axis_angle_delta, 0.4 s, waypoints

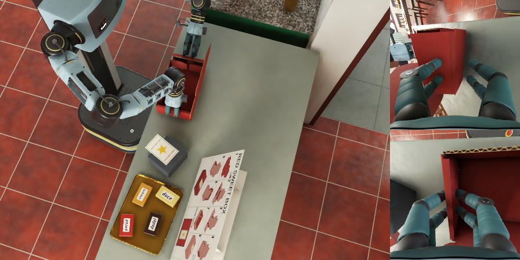R 442 -121 49, 4 -19 -98, -19 96 -19, 3, tips 19 -13 130, 19 6 130, -19 7 130, -19 -12 131. L 383 144 70, 16 -78 -60, -12 59 -80, 46, tips 18 31 131, 19 -31 131, -19 -32 131, -19 31 131. Base. Camera 834 -701 1685, -16 31 -94, 89 45 0

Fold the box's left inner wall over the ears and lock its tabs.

right position: 0.0 0.0 0.0; rotation: -0.97 -0.14 0.21 0.2; gripper: 0.0; thumb: 0.0 2.3 -1.2; index: 0.0 -2.8 -1.8; middle: 0.0 -3.0 -2.1; ring: 0.0 3.9 -3.0
left position: 0.7 -3.6 -0.1; rotation: 0.97 0.26 -0.03 2.2; gripper: 4.7; thumb: 0.0 0.0 0.0; index: 0.0 0.0 0.0; middle: 0.0 0.0 0.0; ring: 0.0 0.0 0.0
base: 0.0 0.0 0.0
